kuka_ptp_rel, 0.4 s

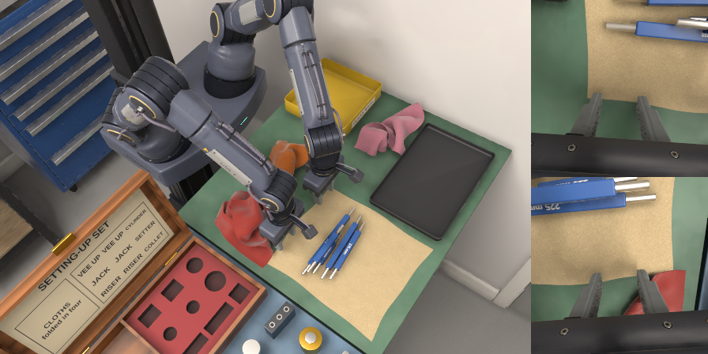R joints -15 45 -16 92 -12 46 12, 514 -179 31, 0 0 -100, 0 -100 0, 40. L joints -28 58 -4 78 -19 54 38, 518 -18 31, 0 0 -100, 0 -100 0, 40. Torso joints 525. Camera 889 -548 1091, -41 38 -83, 78 62 -10

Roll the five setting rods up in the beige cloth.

R: PTP_REL {A1 0.52, A2 1.34, A3 0.03, A4 0.18, A5 -0.01, A6 -1.61, A7 0.01}
L: PTP_REL {A1 -0.05, A2 0.04, A3 0.01, A4 -0.09, A5 0.02, A6 0.07, A7 0.03}
